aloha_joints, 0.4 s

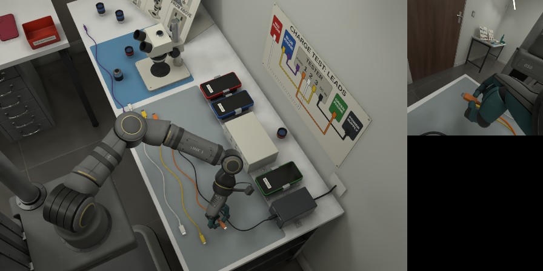R joints -41 87 -71 85 39 81 145, 430 -138 91, 7 -43 -90, -98 -21 3, 3, tips 15 27 90, 15 48 92, 6 38 53. Torso joints 585. Base. Camera 221 -449 1300, 22 45 -87, 90 -43 0
[-0.724, 1.518, -1.234, 1.483, 0.688, 1.418, 2.537, 0.04, 0.015, 0.027, 0.090, 0.015, 0.048, 0.092, 0.006, 0.038, 0.053, 0.585, 0.000, 0.000, 0.000]

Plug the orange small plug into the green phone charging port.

[-0.895, 1.484, -1.220, 1.638, 0.648, 1.161, 2.326, 0.00, 0.016, 0.034, 0.087, 0.016, 0.042, 0.088, 0.006, 0.038, 0.053, 0.585, 0.000, 0.000, 0.000]
